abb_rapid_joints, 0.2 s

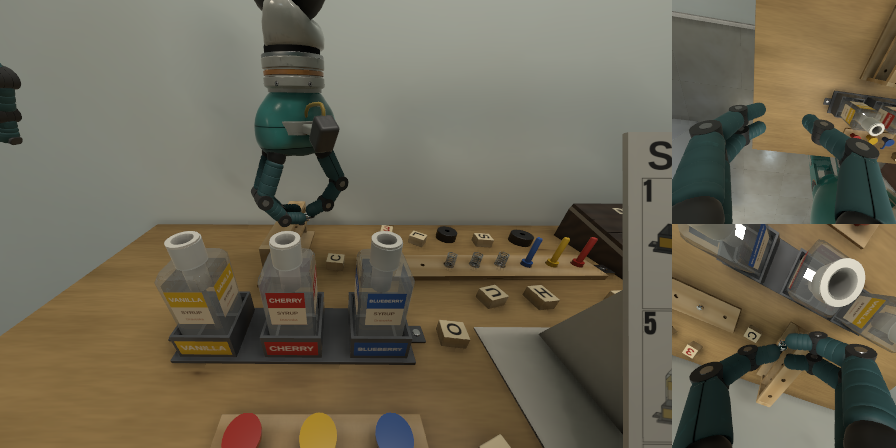R joints 104 26 -88 82 96 -76 -43, 464 43 143, 1 1 -100, -49 87 1, 4, tips 0 -12 129, 12 10 131, -12 7 130. L joints 99 90 -82 104 -75 86 -50, 441 367 259, 0 0 -100, 8 -100 0, 40, tips 0 29 145, 12 -28 147, -12 -28 146. Torso joints 470. Base. Head 0 30. Camera 198 0 286, 87 0 -50, 0 -100 0
T_ROB_R: MoveAbsJ [103.6,26.5,-87.7,82.4,96.0,-75.9,-43.4], vmax, fine, tool0;
T_ROB_R: g_MoveTo 3.7;
T_ROB_R: Set_thumb [0.0,-12.4,129.5];
T_ROB_R: Set_index [11.5,9.5,130.9];
T_ROB_R: Set_middle [-11.5,7.2,129.7];
T_ROB_L: MoveAbsJ [98.5,90.0,-82.2,104.5,-75.5,85.8,-50.3], vmax, fine, tool0;
T_ROB_L: g_MoveTo 40.0;
T_ROB_L: Set_thumb [0.0,29.1,145.4];
T_ROB_L: Set_index [11.5,-27.9,146.7];
T_ROB_L: Set_middle [-11.5,-28.1,146.5];
Set_torso [470.4];
Set_base [0.0,0.0,0.0];
Set_head [0.0,29.8];

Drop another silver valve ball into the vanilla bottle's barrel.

T_ROB_R: MoveAbsJ [107.1,21.5,-86.8,80.9,98.7,-77.2,-33.1], vmax, fine, tool0;
T_ROB_R: g_MoveTo 2.1;
T_ROB_R: Set_thumb [0.0,-11.4,129.2];
T_ROB_R: Set_index [11.5,7.6,130.0];
T_ROB_R: Set_middle [-11.5,7.5,129.5];
T_ROB_L: MoveAbsJ [98.4,89.9,-82.3,104.4,-75.5,85.7,-50.4], vmax, fine, tool0;
T_ROB_L: g_MoveTo 40.4;
T_ROB_L: Set_thumb [0.0,29.2,145.3];
T_ROB_L: Set_index [11.5,-28.3,146.8];
T_ROB_L: Set_middle [-11.5,-28.7,146.4];
Set_head [-0.1,29.8];
